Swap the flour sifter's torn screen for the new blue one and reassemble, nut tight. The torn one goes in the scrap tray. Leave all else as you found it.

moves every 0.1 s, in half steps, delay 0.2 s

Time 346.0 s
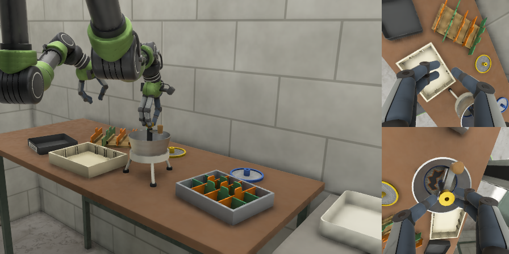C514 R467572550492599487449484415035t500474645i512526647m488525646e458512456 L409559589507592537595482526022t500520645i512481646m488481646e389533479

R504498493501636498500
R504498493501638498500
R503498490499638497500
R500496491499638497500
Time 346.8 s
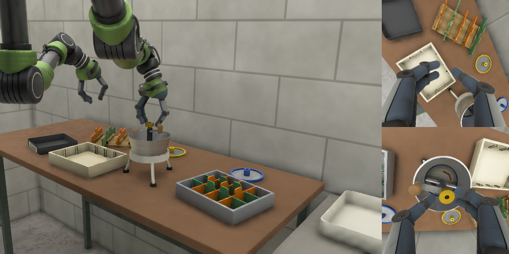C514 R467572549488599509420485558037t500473646i512526647m488527646e457499469 L409560589507592537595482526022t500520645i512481646m488481646e389533479

R495498493500636500500
R496496494500638500500
R495496496500638500500
R495498496499638502500
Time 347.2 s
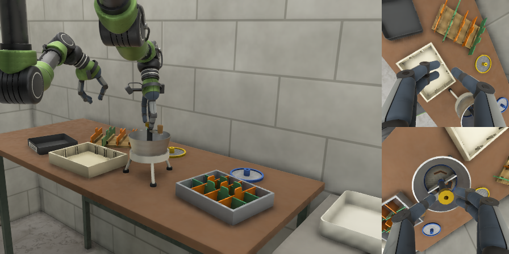C514 R466572549500599515499485599037t500473646i512526647m488527646e460493474 L409560589507592537595482526022t500520645i512481646m488481646e389533479

R495498497500638500500
R494498499499638502500
R494498499500638500500
R497498501502638501500
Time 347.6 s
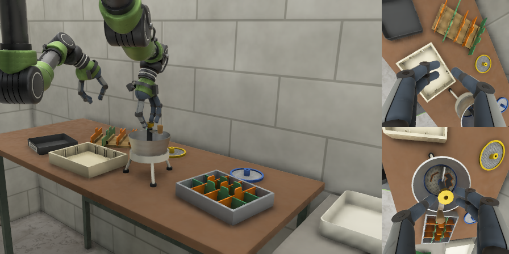C514 R466572549510599511565485574037t500473646i512526647m488527646e462495472 L409559589507592537595482526022t500520645i512481646m488481646e389533479

R497498501502638501500
R499498502502636501500
R499498502502636501500
R500498500502638501500
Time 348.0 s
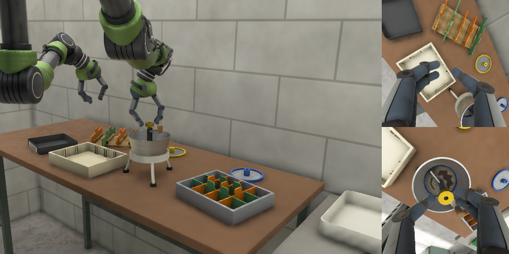C514 R466572550515599500599485501037t500473646i512526647m488527646e463504465 L409559589507592537595482526022t500520645i512481646m488481646e389533479

R502498501502638501500
R502498501500638500500
R504498500500634500500
R504500497500616500500
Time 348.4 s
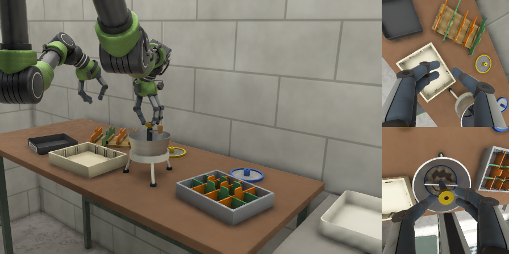C514 R466572550510599488567484427037t500473646i512526647m488527646e462510458 L409559589507592537595482526022t500520645i512481646m488481646e389533479

R502500496501592498500
R500500496501556498500
hold
hold
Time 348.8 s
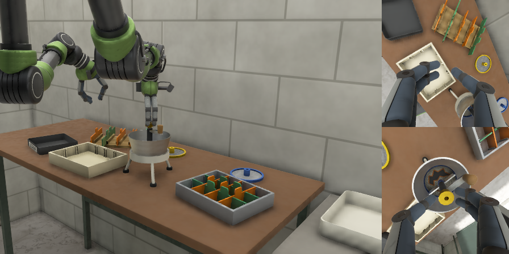C514 R467572550502599484514484402037t500473646i512526647m488527646e460512455 L409559589507592537595482526022t500520645i512481646m488481646e389533479

hold
R500498496500500500500
Rt500505500i500495500m500496501
R500502496t500506500
R498506495t500506500i500494500m500495500
Rt500505500i500495500m500494500
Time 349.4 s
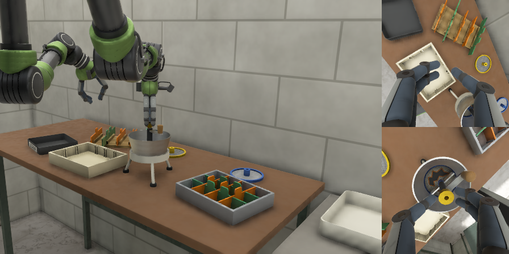C514 R467572550502599484511484402030t500476646i512523647m488524647e460513455 L409559589507592537595482526022t500520645i512481646m488481646e389533479

R497504496500496500500t500505499i500496499m500496499
R499502497500474500500t500513495i500491497m500490497
R496502498502446501500t500521491i500485494m500484494
R495500497502412501500t500518492i500487495m500486495
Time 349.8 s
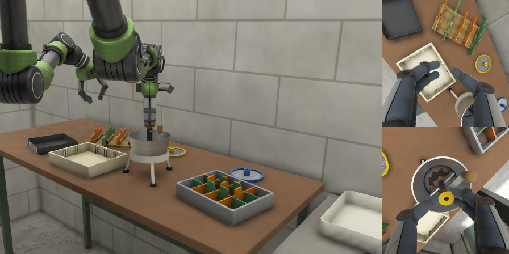C514 R466573550502599485512484402023t500480646i512520647m488521647e460512455 L409559589507592537595482526022t500520645i512481646m488481646e389533479

R493500496502386501500t500517493i500487495m500485495
R494498495499368502500i500486495
R495498493499362502500t500517493m500484495
R495498491499362502500
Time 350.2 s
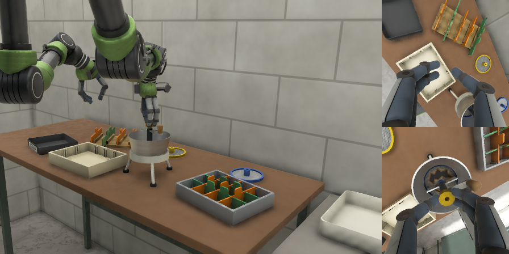C514 R466573550510599488561485422021t500482644i512519646m488521646e462510458 L409559589507592537595482526022t500520645i512481646m488481646e389533479

R497498492501362503500
R498498490501362503500
R500498491499362502500
R501498489500362500500
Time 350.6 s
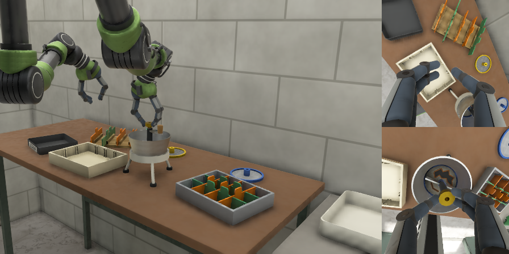C514 R466573550515599499599485494021t500482644i512519646m488521647e463504465 L409560589507592537595482526022t500520645i512481646m488481646e389533479

R503498490500362500500
R504498491499364502500
R506498492497364501500
R506498492498362499500
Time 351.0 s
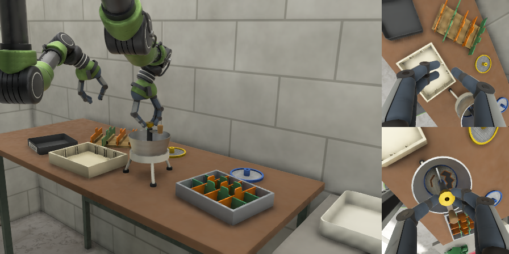C514 R466573549510599512563485576021t500482644i512519646m488520647e462495472 L409560589507592537595482526022t500520645i512481646m488481646e389533479

R507498495500362500500
R506498496500362500500
R508498497500362500500
R507498499501362498500
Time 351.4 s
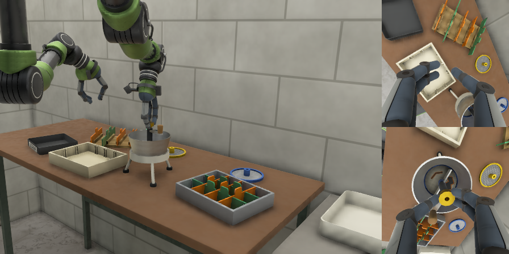C514 R467573549497599515486485598021t500482645i512519646m488520646e460492474 L409560589507592537595482526022t500520645i512481646m488481646e389533479

R506498501499362497500
R505498503499362497500
R505498503501362498500
R505498504501362498500
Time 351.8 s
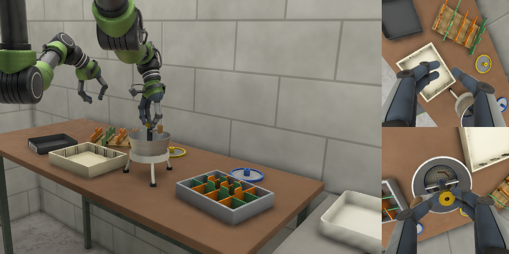C514 R467573549487599508418485555021t500482644i512519646m488520647e457499469 L409559589507592537595482526022t500520645i512481646m488481646e389533479

R503498504501362498500
R500498504500362500500
R498498504502364501500
R496498503502364501500
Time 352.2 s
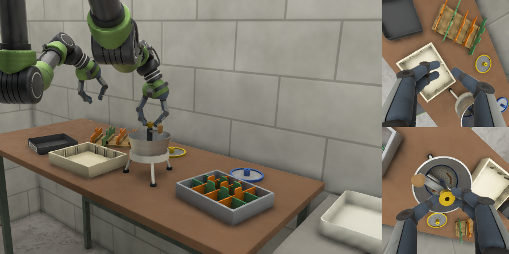C514 R467573550486599497402485486021t500482644i512519646m488521647e456507462 L409559589507592537595482526022t500520645i512481646m488481646e389533479

R495498502502366501500
R496498500501382503500t500516494m500484494
R496498498501408503500
R497494496501444503500
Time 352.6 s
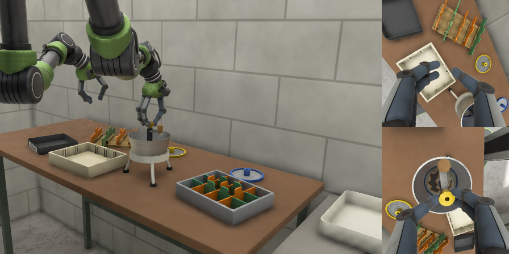C514 R467573550492599487443484419021t500482644i512519646m488521647e457512457 L409559589507592537595482526022t500520645i512481646m488481646e389533479

R497490496
hold
hold
hold
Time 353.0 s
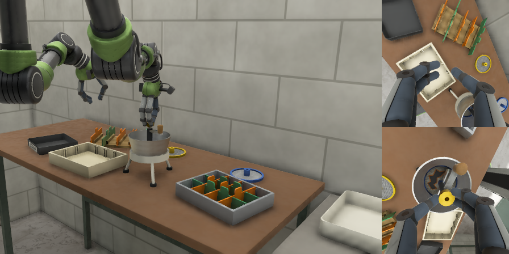C514 R467572550497599485473484405021t500482645i512518646m488520646e458512455 L409560589507592537595482526022t500520645i512481646m488481646e389533479

hold
hold
hold
R497496496
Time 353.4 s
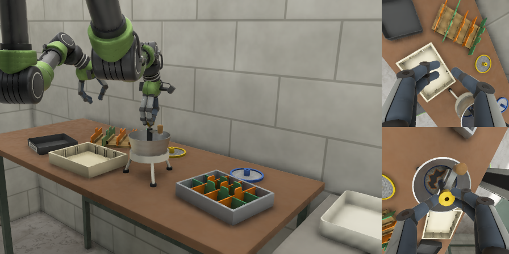C514 R467572550496599485473484405021t500482645i512518646m488520646e458512455 L409559589507592537595482526022t500520645i512481646m488481646e389533479

hold
R497498496
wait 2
R499482497
R498464495
R501440485
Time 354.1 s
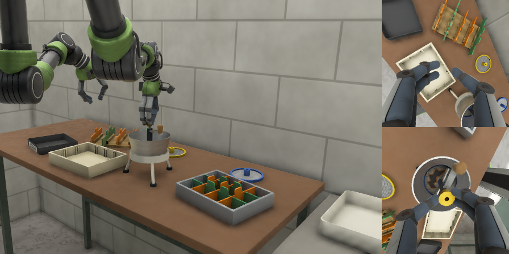C514 R467571550496599485473484405021t500481645i512518646m488520646e458513455 L409560589507592537595482526022t500520645i512481646m488481646e389533479

R504430469500502500500
R509432436500510500500t500515494i500488496
R515448407500516500500
R518480382500520500500
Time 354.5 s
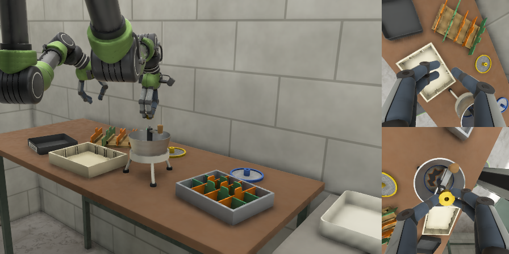C514 R467562547496599485472484405020t500482645i512518646m488520646e458515452 L409560589507592537595482526022t500520645i512481646m488481646e389533479

R521514376500522500500
R520550383501522498500
R516578399501522498500
R513600419500520500500
